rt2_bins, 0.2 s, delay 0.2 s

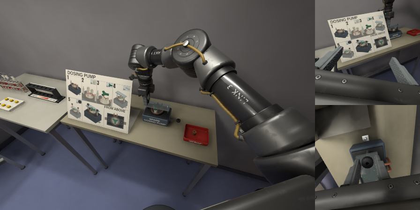R 656 -87 990, 0 0 -100, 87 -49 0, 32. L 446 468 1083, 63 -76 -15, -76 -56 -34, 110. Head -14 44. Camera 130 -19 1467, 70 -17 -70, -24 -97 0

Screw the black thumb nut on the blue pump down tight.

0 128 128 128 128 128 128 224 128 128 128 128 128 128 0 128 128
